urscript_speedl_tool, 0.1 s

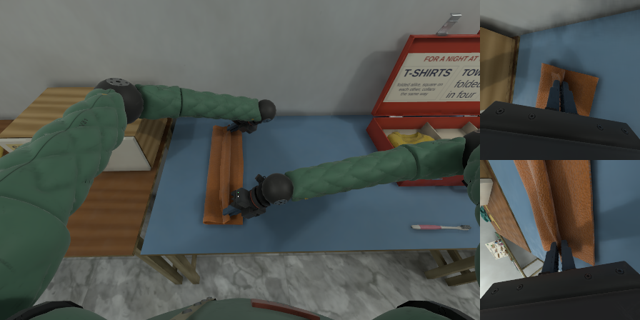R -42 654 311, -70 71 0, 71 70 0, 8. L -46 654 725, -69 68 25, 70 71 0, 4. Base. Head 0 50. Camera 682, 0 77 64, 100 0 0

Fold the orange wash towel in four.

speedl(in_tool([0.005, -0.010, 0.002, 0.00, 0.00, 0.00]), a=5) # right
rq_move(203) # right
speedl(in_tool([0.000, -0.015, -0.002, 0.00, 0.00, 0.00]), a=5) # left
rq_move(211) # left
set_base([0.000, 0.000, 0.00])
set_head([0.00, 0.00])
